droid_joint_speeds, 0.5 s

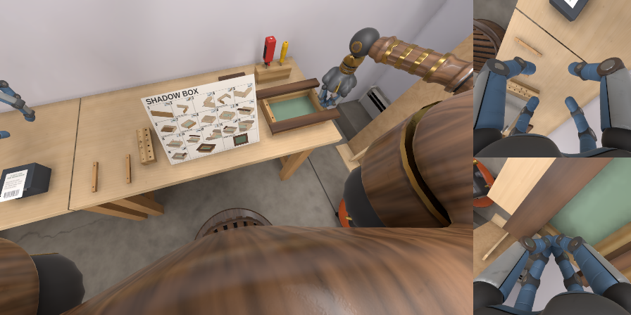R joints 85 85 -102 105 82 -79 20, 554 -576 88, 0 0 -100, 100 1 0, 0, tips 0 -9 180, 9 0 180, -1 9 180, -9 0 180. L joints 81 98 -86 101 99 -92 -78, 595 559 305, 0 0 -100, 16 99 0, 85, tips 0 53 179, 53 0 179, 1 -52 178, -52 0 178. Torso joints 321. Base. Camera 93 -16 743, 41 -11 -91, -26 -97 0

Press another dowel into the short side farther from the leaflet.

[-0.01, -0.02, -0.04, -0.03, -0.02, 0.04, -0.01, 1.00, 0.000, 0.004, -0.004, -0.008, -0.001, -0.005, 0.001, -0.006, -0.005, 0.008, 0.000, -0.006, -0.01, 0.00, -0.01, -0.01, 0.00, 0.00, 0.00, 0.56, 0.000, 0.000, 0.000, 0.000, 0.000, 0.000, 0.000, 0.000, 0.000, 0.000, 0.000, 0.000, 0.001, 0.000, 0.000, 0.000]
